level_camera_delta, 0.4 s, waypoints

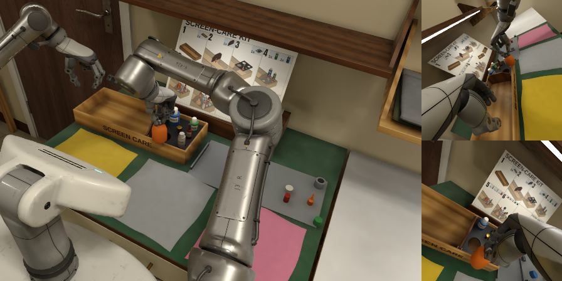R -102 645 829, 0 100 0, 55 0 84, 2, tips 17 40 134, 26 58 136, 6 58 134, -11 47 61. L -349 610 948, 0 100 -1, -99 0 -12, 35, tips 14 -25 134, 25 -76 135, 7 -76 135, -11 -43 71. Base. Camera 800, 6 65 76, 100 -9 0

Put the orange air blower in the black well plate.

R507507548501500500498t497511496i498491497m501499500r500500500 L500500500500500500501t500500500i500500500m500500500r500500500 B500500500
